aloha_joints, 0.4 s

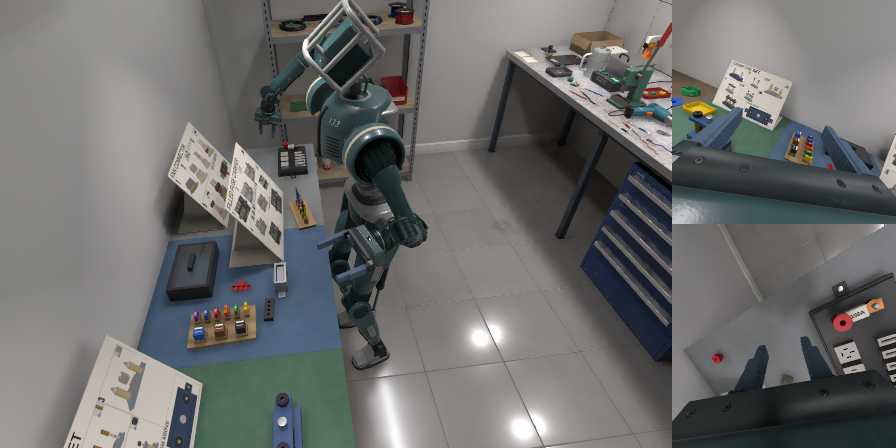R joints 36 114 -71 111 -97 45 125, 259 -598 124, 14 -21 -97, -88 43 -22, 46. L joints -23 5 78 140 -93 63 -31, 272 482 311, 99 11 -7, 11 -99 5, 110. Torso joints 485. Base. Camera 451 1157 1029, -21 -73 -65, -95 31 -4
[-0.404, 0.092, 1.359, 2.446, -1.631, 1.099, -0.548, 1.00, 0.620, 1.996, -1.248, 1.929, -1.695, 0.792, 2.175, 0.42, 0.485, 0.000, 0.000, 0.000]

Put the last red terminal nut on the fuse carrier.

[-0.404, 0.092, 1.359, 2.445, -1.631, 1.099, -0.548, 1.00, 0.586, 1.749, -1.063, 1.703, -1.858, 0.863, 1.721, 0.42, 0.485, 0.000, 0.000, 0.000]
